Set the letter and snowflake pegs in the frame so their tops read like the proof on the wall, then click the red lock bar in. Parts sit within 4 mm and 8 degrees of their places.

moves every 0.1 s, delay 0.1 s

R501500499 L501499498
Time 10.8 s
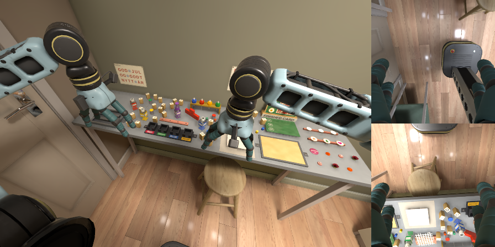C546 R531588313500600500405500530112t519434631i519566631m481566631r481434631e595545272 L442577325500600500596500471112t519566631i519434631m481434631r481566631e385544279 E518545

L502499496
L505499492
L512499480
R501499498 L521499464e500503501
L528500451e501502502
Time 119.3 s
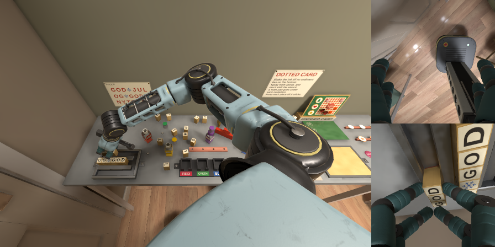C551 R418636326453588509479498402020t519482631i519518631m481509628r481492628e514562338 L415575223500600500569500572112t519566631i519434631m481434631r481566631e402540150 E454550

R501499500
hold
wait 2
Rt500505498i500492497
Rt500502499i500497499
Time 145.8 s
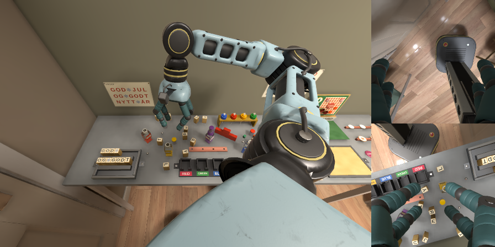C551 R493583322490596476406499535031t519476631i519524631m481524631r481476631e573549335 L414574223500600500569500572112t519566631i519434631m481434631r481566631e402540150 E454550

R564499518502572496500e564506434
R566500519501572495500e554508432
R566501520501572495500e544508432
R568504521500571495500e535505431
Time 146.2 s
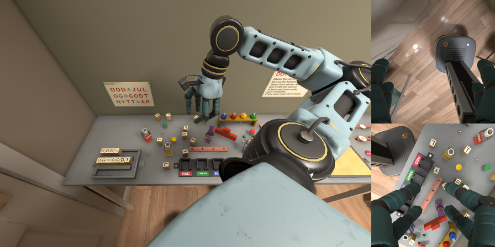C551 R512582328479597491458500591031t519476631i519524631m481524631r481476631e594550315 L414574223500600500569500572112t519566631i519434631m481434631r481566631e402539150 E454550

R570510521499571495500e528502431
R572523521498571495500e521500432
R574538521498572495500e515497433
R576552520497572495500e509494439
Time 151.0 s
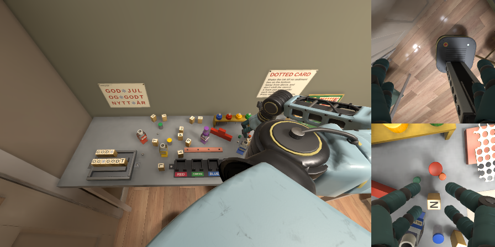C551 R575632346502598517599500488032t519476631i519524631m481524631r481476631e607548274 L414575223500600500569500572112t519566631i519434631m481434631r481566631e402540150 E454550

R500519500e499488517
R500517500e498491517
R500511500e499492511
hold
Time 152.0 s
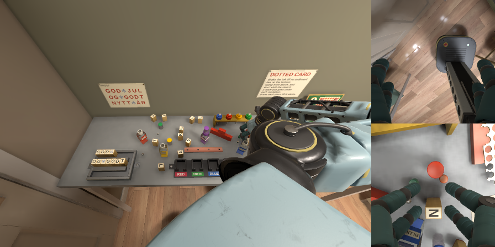C551 R575639346502598517599500488032t519476631i519524631m481524631r481476631e606543280 L414575223500600500569500572112t519566631i519434631m481434631r481566631e402540150 E454550

Rt500505500i500495500r500505500
Rt500501500i500498500m500499500r500502500
Rt500503499i500495498m500494498r500505498
Rt500506498i500491497m500489496r500510497
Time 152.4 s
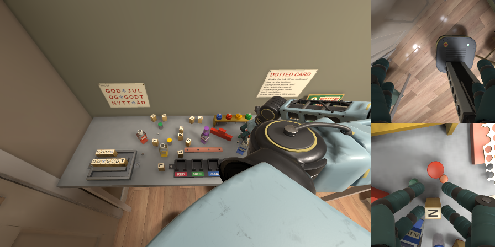C551 R575639346502598517599500488021t519481631i519519631m481519631r481480631e606543280 L414575223500600500569500572112t519566631i519434631m481434631r481566631e402540150 E454550

Ri500491497
Rt500504499
hold
hold
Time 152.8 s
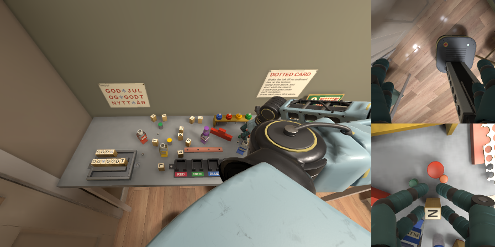C551 R575639346502598517599500488008t519487629i519511628m481517631r481482631e606543280 L414575223500600500569500572112t519566631i519434631m481434631r481566631e402540150 E454550

R500497499t500496502i500507503m500499501r500502501
R500492499
R500481499
R500465500r500503500
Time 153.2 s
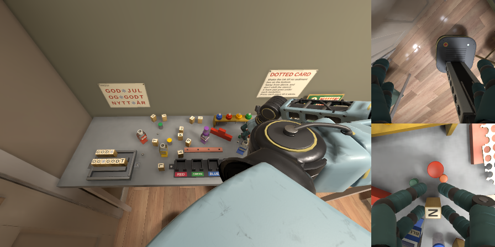C551 R575638345502598517599500488015t519484631i519515630m481519632r481481632e606543280 L414575223500600500569500572112t519566631i519434631m481434631r481566631e402540150 E454550

R498451500r500504499e498487480
R494441500500498500500m500497499e497488479
R480436501500495500500m500496499e497490487
R460434503500489500500r500504498e498493501
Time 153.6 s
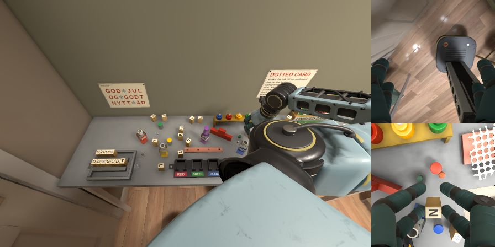C551 R574623346502598518599500489017t519484631i519517631m481519632r481482632e606539274 L414575223500600500569500572112t519566631i519434631m481434631r481566631e402540150 E454550

R439439505500484500500m500496498e499497522
R423447506500479500500m500495498r500505498e499501542
R414462507500477500500e497506560
R410477507501476500500m500495498
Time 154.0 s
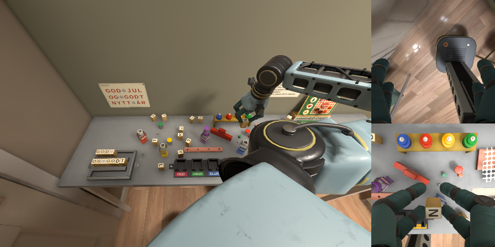C551 R556604348499598518600500506017t519484631i519517631m481518631r481482631e605537278 L414575223500600500569500572112t519566631i519434631m481434631r481566631e402540151 E454550

R409489507501476501500m500494498
R408495506501476501500
R408498506501476502500r500506498
R407499505501475502500m500494498
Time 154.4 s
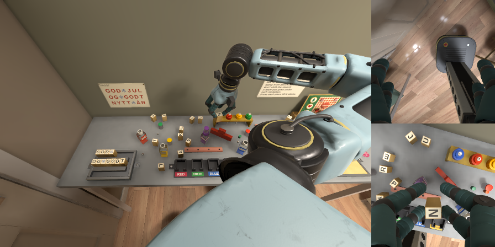C551 R528599350495598518595499531017t519484631i519517631m481518631r481482631e600540302 L414575223500600500569500572112t519566631i519434631m481434631r481566631e402540150 E454550

R408500505501475502500m500493498
R408500504501476502500
R409499500501476502500
R410499492501476502500r500507498e424530546
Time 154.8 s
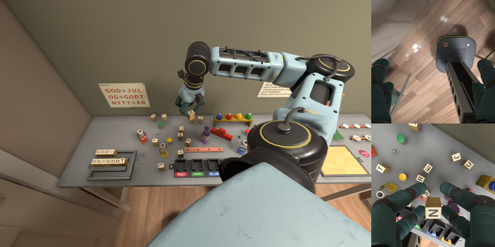C551 R499600351490598516584500555017t519484631i519517631m481518631r481482631e583550327 L414575223500600500569500572112t519566631i519434631m481434631r481566631e402540150 E454550

R413499481502475502500m500492498e421522536
R417499469502475502500e423519526
R420499459502475502500e423514519
R421498453501476502500m500492498e420514511
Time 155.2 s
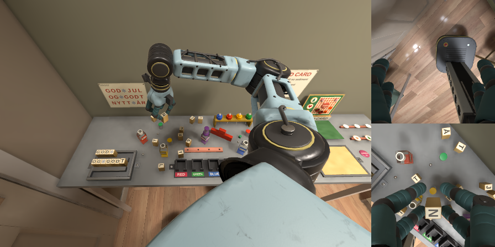C551 R472600346485598513566500575017t519484631i519517631m481518631r481482631e559559340 L415575223500600500569500572112t519566631i519434631m481434631r481566631e402540150 E454550

R422500451501476502500r500508498e419511504
R422502450501476502500e420508497
R423513450501476502500m500491497e423508490
R423527449501475502500
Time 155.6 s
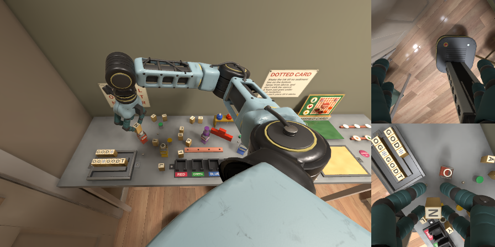C551 R448600331481598510545500589017t519484631i519517631m481518632r481482631e534563343 L415575223500600500569500572112t519566631i519434631m481434631r481566631e402540150 E454550

R424543449501475502500
R424555449500475502500r500509497
R426561451500476502500m500491497
R429563453500477503500e439521455
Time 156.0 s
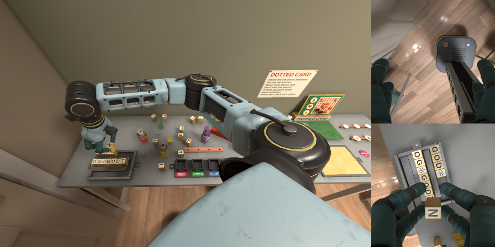C551 R424613315479598504520500598017t519484631i519517631m481518631r481482631e511567336 L415575223500600500569500572112t519566631i519434631m481434631r481566631e402540150 E454550

R441555459501481503500
R458540470501486503500m500490497r500510497
R476524482501491502500
R489511492
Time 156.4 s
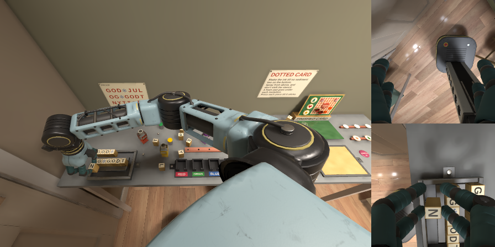C551 R406629303478598500500500600017t519484631i519517631m481518631r481482631e494573323 L415575223500600500569500572112t519566631i519434631m481434631r481566631e403540150 E454550

hold
Rm500490496
hold
R501500499500500501500r500511496
